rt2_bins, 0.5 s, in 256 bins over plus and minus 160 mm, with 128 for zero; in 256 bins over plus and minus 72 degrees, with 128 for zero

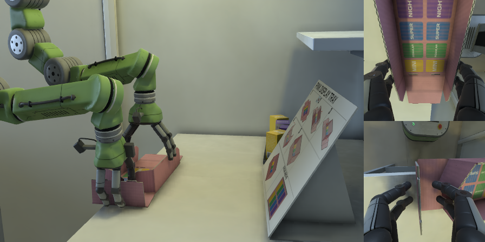R 501 -163 30, 0 22 -97, -2 97 22, 42, tips 18 -34 146, 18 24 146, -18 34 147, -18 -34 147. L 502 61 63, 0 1 -100, -100 1 0, 126, tips 18 72 146, 18 -73 146, -18 -73 146, -18 72 146. Base. Camera 868 -1043 405, -23 95 -21, 97 23 -2

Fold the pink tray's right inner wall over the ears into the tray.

0 128 128 128 128 128 128 99 128 128 128 128 137 126 128 128 127 128 128 128 128 128 128 128 128 128 23 128 135 128 128 123 129 128 123 128 128 134 129 128 128 128
